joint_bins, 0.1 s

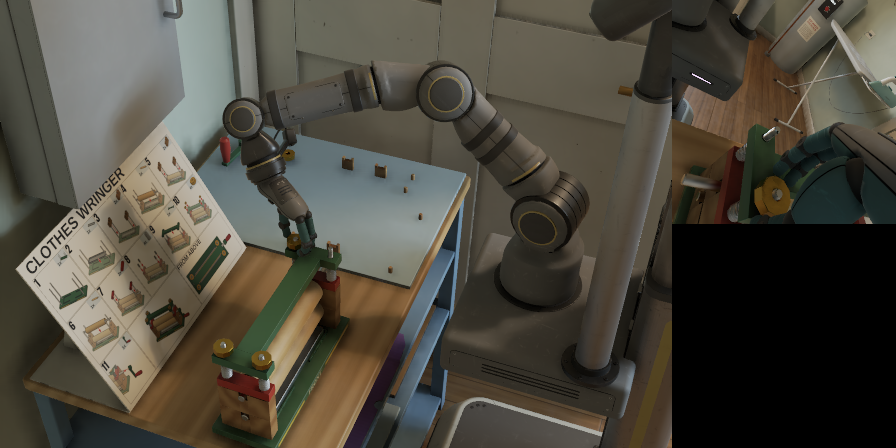R joints 9 42 41 69 6 98 -121, 433 174 188, -1 0 -100, -86 51 1, 37, tips 13 15 104, 18 65 106, 4 64 105. Torso joints 428. Base. Camera -86 1260 1249, 29 -70 -65, -93 -37 -1

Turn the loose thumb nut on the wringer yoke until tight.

128 128 128 128 128 128 128 116 128 129 128 128 126 128 128 128 128 128 128 128 128
